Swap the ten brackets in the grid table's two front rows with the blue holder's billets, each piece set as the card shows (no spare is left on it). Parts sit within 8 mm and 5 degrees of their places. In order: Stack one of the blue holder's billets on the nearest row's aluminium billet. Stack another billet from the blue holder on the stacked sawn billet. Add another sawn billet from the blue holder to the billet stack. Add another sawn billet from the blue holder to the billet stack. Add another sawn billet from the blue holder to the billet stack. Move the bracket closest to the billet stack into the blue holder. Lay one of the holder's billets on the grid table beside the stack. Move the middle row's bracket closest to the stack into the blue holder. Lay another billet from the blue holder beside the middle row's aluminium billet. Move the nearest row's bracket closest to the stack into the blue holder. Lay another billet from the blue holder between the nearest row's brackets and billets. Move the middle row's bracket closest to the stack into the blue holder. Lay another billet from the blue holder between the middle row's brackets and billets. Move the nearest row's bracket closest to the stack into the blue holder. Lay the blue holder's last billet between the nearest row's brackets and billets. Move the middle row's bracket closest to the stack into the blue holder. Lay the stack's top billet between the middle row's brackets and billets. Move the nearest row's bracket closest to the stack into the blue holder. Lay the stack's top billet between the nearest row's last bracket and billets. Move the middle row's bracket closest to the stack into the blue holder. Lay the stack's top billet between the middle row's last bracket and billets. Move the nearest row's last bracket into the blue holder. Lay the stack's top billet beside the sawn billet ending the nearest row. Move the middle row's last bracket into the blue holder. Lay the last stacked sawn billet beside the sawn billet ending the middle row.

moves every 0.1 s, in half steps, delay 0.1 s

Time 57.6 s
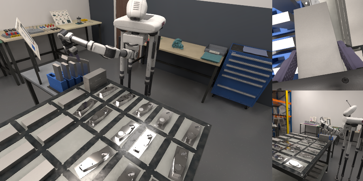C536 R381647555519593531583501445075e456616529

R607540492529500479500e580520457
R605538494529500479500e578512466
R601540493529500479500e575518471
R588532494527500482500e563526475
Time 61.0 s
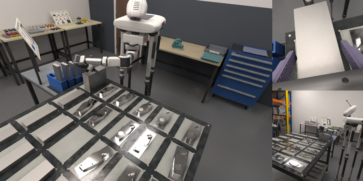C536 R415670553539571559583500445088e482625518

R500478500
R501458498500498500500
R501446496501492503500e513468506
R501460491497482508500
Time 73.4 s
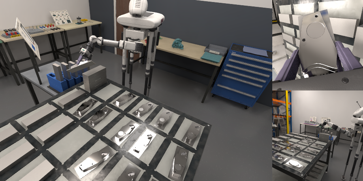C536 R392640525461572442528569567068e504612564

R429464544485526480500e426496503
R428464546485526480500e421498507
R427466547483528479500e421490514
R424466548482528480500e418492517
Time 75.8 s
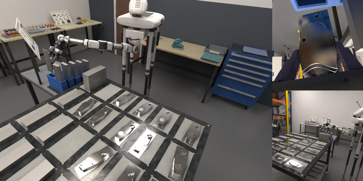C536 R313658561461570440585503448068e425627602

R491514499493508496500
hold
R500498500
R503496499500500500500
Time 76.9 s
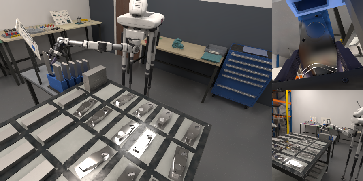C536 R311660561461570440583500445068e424628603

hold
hold
R502508501500500500500
R503520499
R503526499
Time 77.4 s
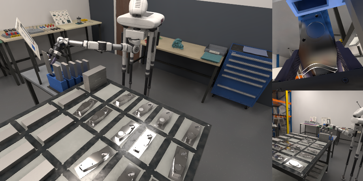C536 R311662561461570440583500445068e424629603

R501524498
R497520498
R496520495500500500500
R498528499
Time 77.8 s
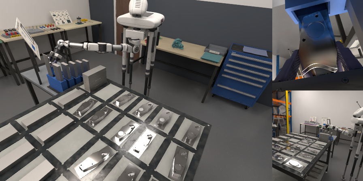C536 R311667560461570440583500445068e424632603

R500538500
R503544502
R504544505
R502536504
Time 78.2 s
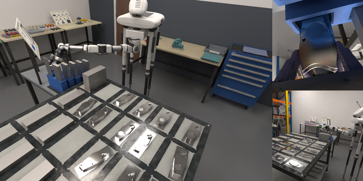C536 R311677560461570440583499445068e424636601

R502524504
R502510504
R501500503
hold
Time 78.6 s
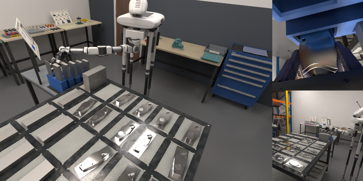C536 R311682560461570440583500445068e424638601

hold
R502500501500500500514
hold
hold
hold
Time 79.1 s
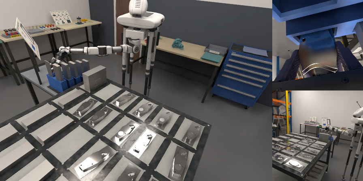C536 R311682560460570440583500445068e424638601

hold
hold
R502498501
R504490508
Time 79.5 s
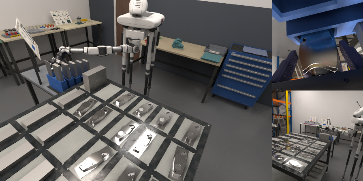C536 R311682561461570440583500445082e424638601

R512478518
R521464529
R526456547
R527456567e517470482
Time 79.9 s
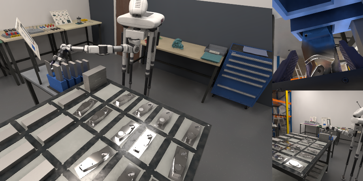C536 R315675567461570440583500445082e428632596

R534458578501500498514
R546460579
R557462580
R564466577
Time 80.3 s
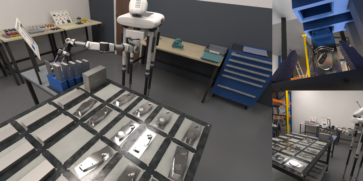C536 R325666585461570440583499444089e433624592

R568468575
R572470573
R576476570
R578482567e522480486
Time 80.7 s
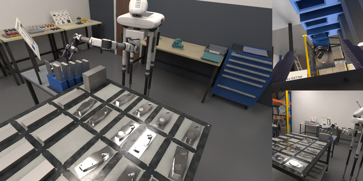C536 R340660600461570440583499444096e439616588

R582488565
R587498561
R589508558
R591518552
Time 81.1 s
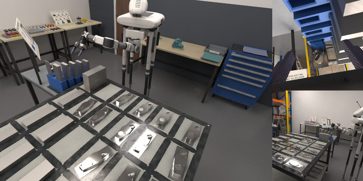C536 R358659614461570440583499444096e444613585

R587534542
R584550530
R573568513e513528477
R558582493e513540473
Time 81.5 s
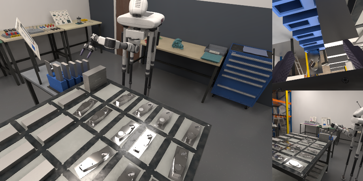C536 R375670621461570440583499445096e447615582

R544582481e515540474
R532570478
R521554483
R512534489
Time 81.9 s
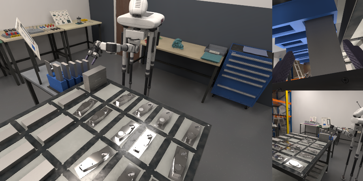C536 R383685616461570440583499445096e450622577

R506518494
hold
hold
R500500500
hold
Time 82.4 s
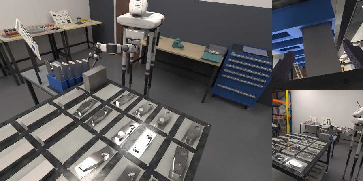C536 R384687616462570440583499445096e451623576

hold
hold
R500502500
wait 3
R493512488
R486526478
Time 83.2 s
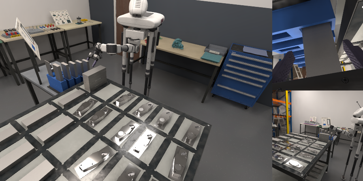C536 R383688616462570440583499445096e451624576

R480536469
R479540467
R481536470
R486526478
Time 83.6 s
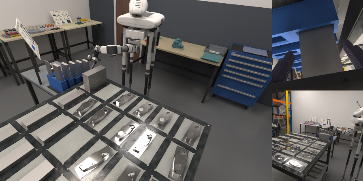C536 R379696609462570440583498445096e452627575

R493512488
hold
R500500500
R500500500500500500460
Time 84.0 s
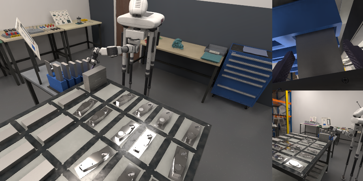C536 R378698606462570440583498445096e452628574

R500500500500500500460
R500500500500500500460
hold
R500500500500500500460
R500500500500500500460
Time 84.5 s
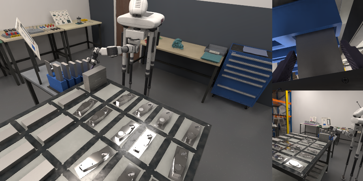C536 R378698606462570440583498445075e452628574

R499500502500500500490
R499500502500500500490
R500496500500500500490
R500480500
R500458500
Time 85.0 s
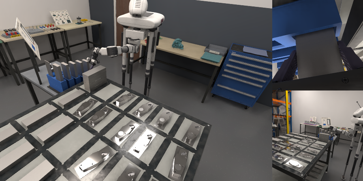C536 R378698606462571440583498445075e453627574

R499426502e513468499
R502404504
R501412503
R501436503
